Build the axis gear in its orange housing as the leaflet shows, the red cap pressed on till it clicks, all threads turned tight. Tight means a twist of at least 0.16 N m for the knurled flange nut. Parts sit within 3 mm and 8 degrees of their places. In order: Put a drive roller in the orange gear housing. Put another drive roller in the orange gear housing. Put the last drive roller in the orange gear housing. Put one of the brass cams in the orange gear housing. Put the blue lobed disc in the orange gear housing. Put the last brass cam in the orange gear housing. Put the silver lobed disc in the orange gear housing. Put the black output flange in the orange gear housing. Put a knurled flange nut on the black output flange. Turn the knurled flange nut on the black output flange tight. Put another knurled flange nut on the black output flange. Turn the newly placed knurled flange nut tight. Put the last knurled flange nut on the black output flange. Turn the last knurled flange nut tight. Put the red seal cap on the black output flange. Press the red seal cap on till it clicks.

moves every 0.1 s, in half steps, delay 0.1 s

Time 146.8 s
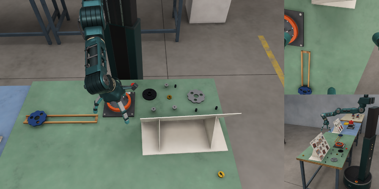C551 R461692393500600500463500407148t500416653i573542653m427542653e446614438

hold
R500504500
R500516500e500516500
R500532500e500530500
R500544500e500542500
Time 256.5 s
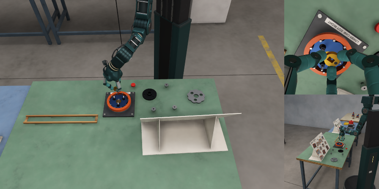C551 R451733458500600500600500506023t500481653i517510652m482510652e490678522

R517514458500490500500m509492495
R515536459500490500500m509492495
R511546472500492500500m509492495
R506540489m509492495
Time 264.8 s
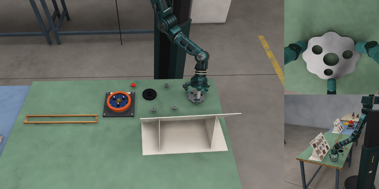C551 R566757462500600500510500599091t500445652i546527653m454527653e523675522

Ri494497500m506497500
Rt500515499i481489497m519489497
Rt500525496i467481491m532482492
Rt500528494i464479488m535480489
Rt500518496i473484492m526485492
Rt500517496i472484492m527484492
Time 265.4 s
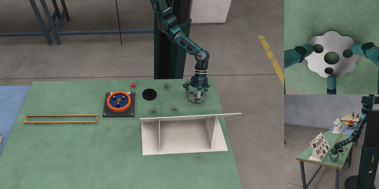C551 R566756461500600500510500599076t500455652i541524652m460523652e523675521

Ri471483491m528484491
Rt500518495i470482490m529483490
Rt500519495i469482490m530482490
R499496501
R499476501
R500450500
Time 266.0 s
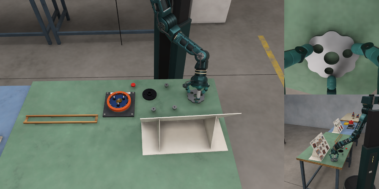C551 R565756462500600501511499599076t500455652i541524652m459524652e523675522

R500430497
R474430489500512500500
R432442469500530500500
R395462452500546500500
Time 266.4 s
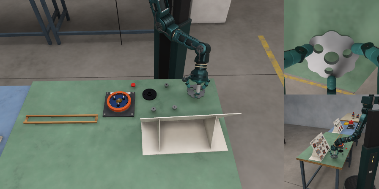C551 R562742460500600500517500599076t500455652i541524652m459524652e520677524

R372480444500558500500
R364488444500564500500
R360488451500564503500
R358488461500564503500
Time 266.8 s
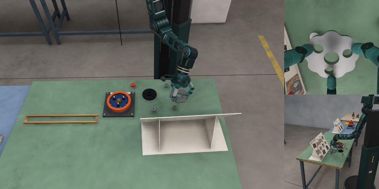C551 R534738448501600500557499582076t500455652i541524653m459524652e513677521

R360488471499566501500
R360488482499566501500
R359490492500564503500
R361490503501564501500
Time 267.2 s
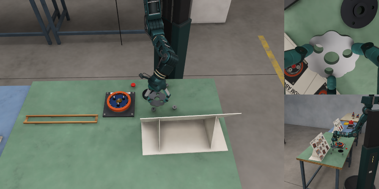C551 R504736443501600500589499546076t500455652i541524653m459524652e506676516

R364488512500564500500
R367488520499562501500
R371490525500562503500
R383492525500558503500
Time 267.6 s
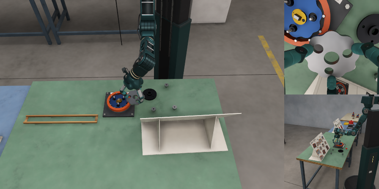C551 R474735446501600500600499500076t500455652i541524653m459524652e497675512

R401498520501550501500
R428510513501538501500
R462522507501520501500
R486520503500508503500
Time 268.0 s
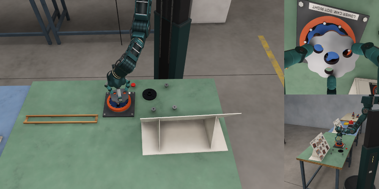C551 R455736449501600500594499467076t500455652i541524653m459524652e489673507

R499508501
hold
hold
hold
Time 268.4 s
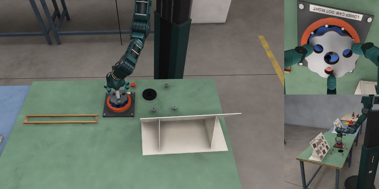C551 R455738449500600500594500465076t500455652i541524653m459524652e488672507

R499510501
R500520503
R501524501
R501520499
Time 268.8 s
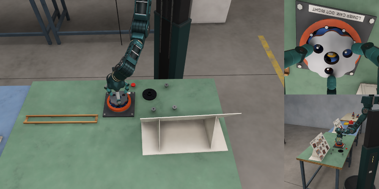C551 R455742450500600500594500465076t500455652i541524653m459524652e488672506

R500512500
hold
hold
hold
R501498501
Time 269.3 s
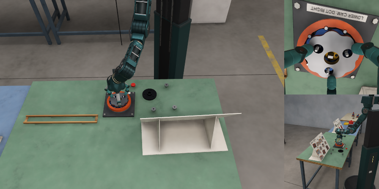C551 R455744449500600500594500465076t500455652i541524653m459524652e488671505

R501502501
R501504501
R500504500
R500504500
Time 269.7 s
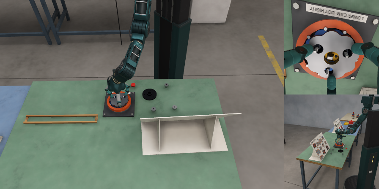C551 R455745450500600500594500465076t500455652i541524653m459524652e488671505

R501504501
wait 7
R501500501t500516496i472484491m528484491
Rt500506499i485491497m515491497
Rt500494501i501500500m499500500
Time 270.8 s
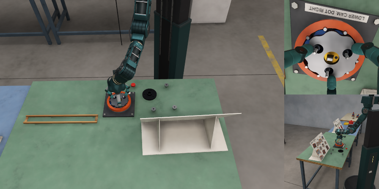C551 R455746450500600500594500465076t500455652i541524652m459524652e488671505

Rt500490501i507504500m493504500
Rt500488501i508505500m492504500
Rt500493500m493504500
Ri505503500
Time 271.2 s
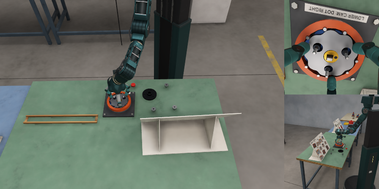C551 R455746450500600500594500465088t500447653i544526653m455526652e488671505

Ri501501500
hold
Ri499499500
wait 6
R500474500t500495500i504502500m496502500
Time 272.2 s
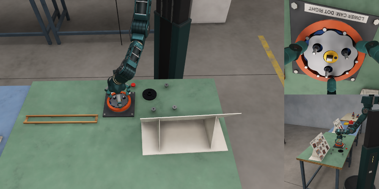C551 R455746450500600500594500465094t500445653i548528653m452528652e488671505

R503448500
R520430503500490500500t500496500
R544424510500476500500
R572442518501460499500
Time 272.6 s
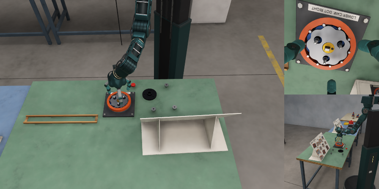C551 R458735450500600500595500470102t500440653i551530653m449530652e489673508

R595468524501448499500
R603494532500440500500
R603512538500438500500
R598528546501438499500
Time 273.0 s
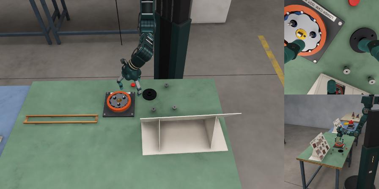C551 R478729456499600500600501510102t500440653i551530653m449530652e497679521

R589542549500442497500
R571558542500452497500
R550564532499464499500
R527558518499480499500
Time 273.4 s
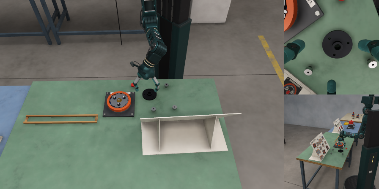C551 R495739466499600500588500547102t500440653i551530653m449530652e500682537

R510544507
R503522500501498499500
R500506500
R500500500
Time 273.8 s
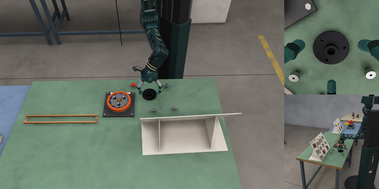C551 R498747467500600501585500553102t500440653i551530653m449530652e499682541

hold
R500502500
R500516500
R500530497500502500500
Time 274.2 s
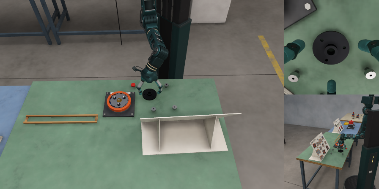C551 R498747467500600500585500553102t500440653i551530653m449530652e499682541

R500536497
R500534500
R499530501
R500524500
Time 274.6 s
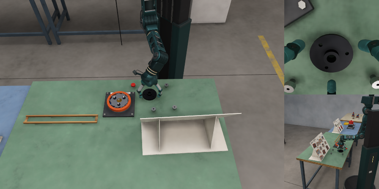C551 R498755467500600501585500552102t500440653i551530653m449530652e500682539

R500512500
hold
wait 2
Rt500507500i496498500m505497500
hold
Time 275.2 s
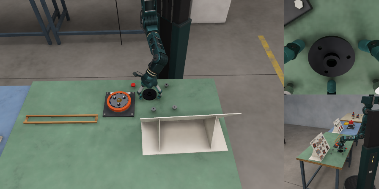C551 R498757467500600500585500552102t500440653i551530653m449530652e500682538

Ri496498500
Ri496498500m505497500
Rt500503500i496498500m505497500
Rt500504500i496498500
